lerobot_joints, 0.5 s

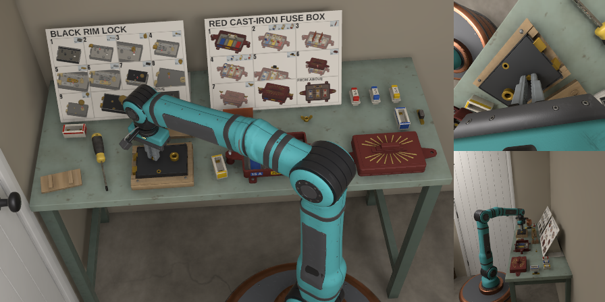R joints -73 -2 107 0 75 82, 234 546 64, 1 1 -100, 17 99 1, 9. Camera -770 -70 1521, 58 22 -78, 31 -95 -4
{"j1.pos": -72.6, "j2.pos": -1.8, "j3.pos": 106.6, "j4.pos": -0.5, "j5.pos": 74.6, "j6.pos": 82.4, "grip.pos": 9}

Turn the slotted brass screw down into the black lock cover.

{"j1.pos": -72.7, "j2.pos": -1.8, "j3.pos": 106.7, "j4.pos": -0.2, "j5.pos": 75.1, "j6.pos": 152.4, "grip.pos": 0}
